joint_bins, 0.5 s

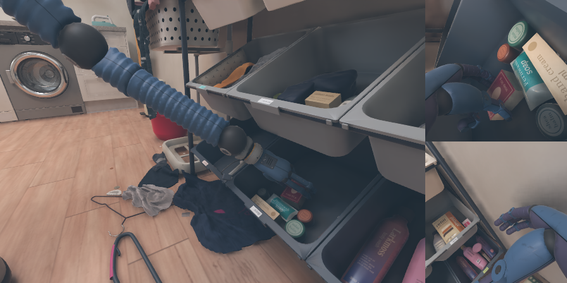R joints 39 13 -20 93 45 -45 56, 871 -23 564, 17 91 -37, 97 -22 -10, 116, tips 15 -27 139, 23 111 142, 6 111 142, -11 111 137. L joints 47 31 -39 40 4 -3 -5, 903 599 171, 43 52 -73, -83 54 -10, 67, tips 15 -33 144, 24 -114 141, 6 -116 142, -9 -23 72. Torso joints 141. Camera 835 40 537, -28 88 -38, 96 29 -2

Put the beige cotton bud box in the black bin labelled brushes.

128 128 128 128 128 128 128 255 128 128 128 128 128 128 128 128 128 128 128 128 105 132 157 169 110 106 122 147 128 128 128 128 128 128 128 128 128 128 128 128 128
